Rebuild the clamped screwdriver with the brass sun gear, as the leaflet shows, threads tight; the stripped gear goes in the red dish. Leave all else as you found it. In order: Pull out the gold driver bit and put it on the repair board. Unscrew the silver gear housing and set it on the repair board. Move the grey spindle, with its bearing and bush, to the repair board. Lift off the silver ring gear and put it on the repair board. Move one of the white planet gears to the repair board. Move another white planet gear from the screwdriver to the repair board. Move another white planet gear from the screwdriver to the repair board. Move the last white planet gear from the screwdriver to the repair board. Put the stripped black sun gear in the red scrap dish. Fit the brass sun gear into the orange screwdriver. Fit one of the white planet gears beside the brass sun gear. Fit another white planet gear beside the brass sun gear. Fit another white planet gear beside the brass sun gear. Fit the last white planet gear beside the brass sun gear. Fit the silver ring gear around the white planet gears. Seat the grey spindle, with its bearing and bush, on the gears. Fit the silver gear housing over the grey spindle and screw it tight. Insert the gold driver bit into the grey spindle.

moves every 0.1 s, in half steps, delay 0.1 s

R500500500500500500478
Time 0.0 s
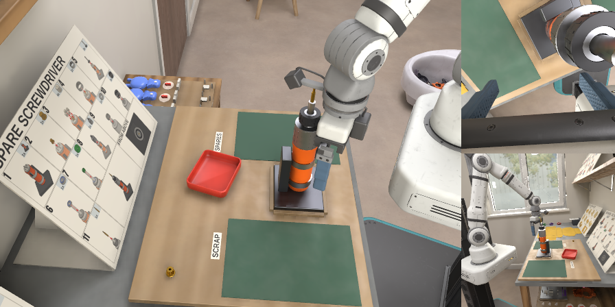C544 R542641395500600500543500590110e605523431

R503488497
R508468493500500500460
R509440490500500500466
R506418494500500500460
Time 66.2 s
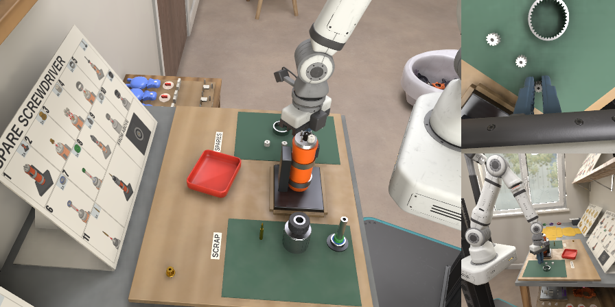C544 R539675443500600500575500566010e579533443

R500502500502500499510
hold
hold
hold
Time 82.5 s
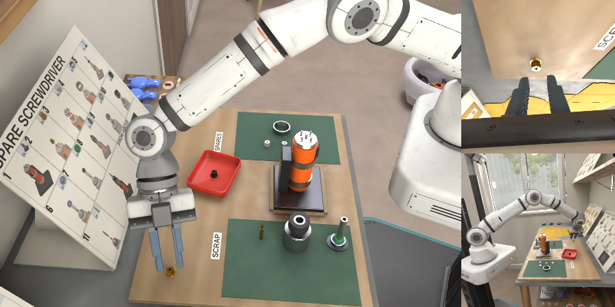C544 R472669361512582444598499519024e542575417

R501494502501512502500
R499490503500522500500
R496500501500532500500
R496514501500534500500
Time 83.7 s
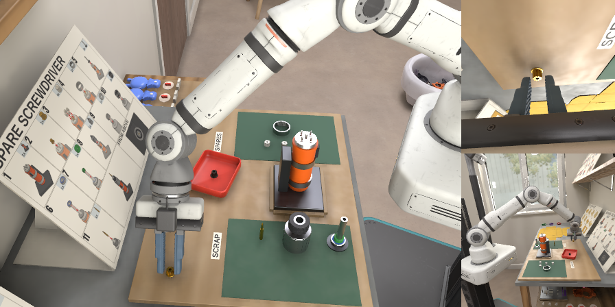C544 R471673361497582443600500494014e545570417

hold
hold
hold
R500478500
R501456502
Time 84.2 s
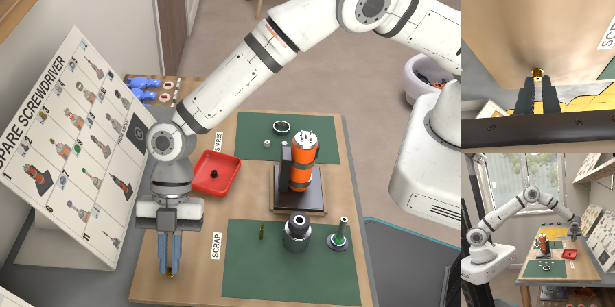C544 R471673361497582443600500494010e545570417

R512436511
R527430522
R544428535
R558432545
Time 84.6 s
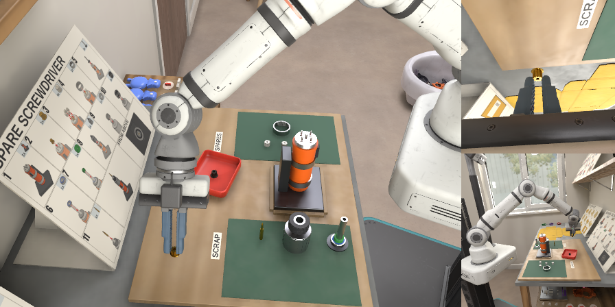C544 R475659364496582443600500494010e550561419

R565438553
R569444556
R571448558
R574452559
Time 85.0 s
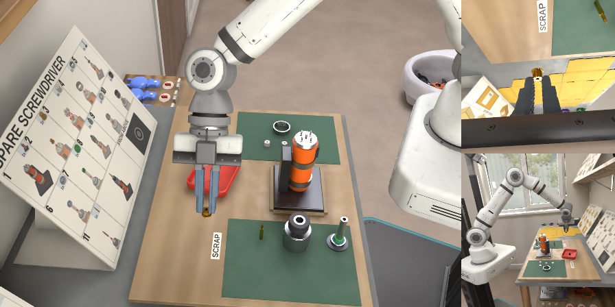C544 R490646376496582443600500494010e563545426

R574456561
R574458561
R576460560
R577462562
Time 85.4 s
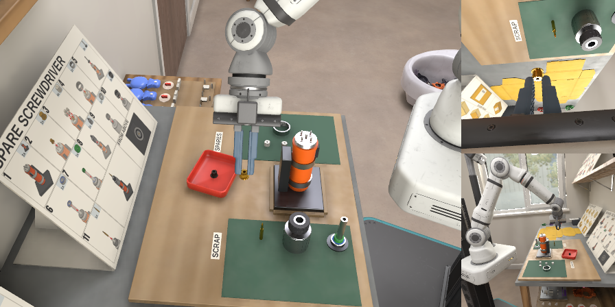C544 R506636389496582443600500494010e579533434

R577466562500500500500
R577470562
R577476562
R571482558
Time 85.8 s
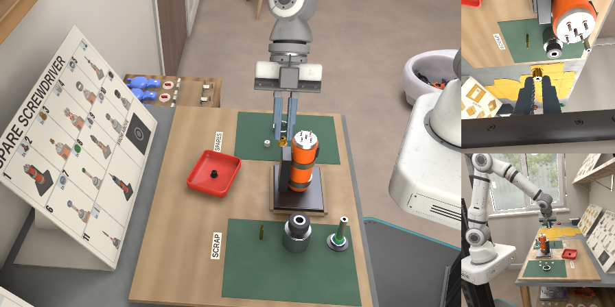C544 R523629402495582442600501493010e597525441

R553494543501500497500
R535506528
R515520514
R504526505
